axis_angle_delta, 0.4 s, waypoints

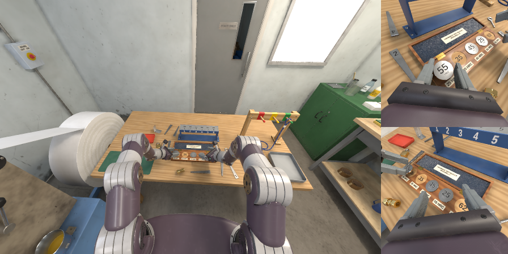R 580 -83 933, 60 55 -58, 68 -74 0, 84. L 597 140 903, 54 -59 -60, -74 -68 -1, 49. Base. Camera 28 3 1703, 73 3 -69, 4 -100 0

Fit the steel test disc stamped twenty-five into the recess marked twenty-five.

right position: -0.1 0.0 0.0
left position: -6.3 12.8 2.0; rotation: 0.00 0.00 1.00 21.2; gripper: 3.9
base: 0.0 0.0 0.0
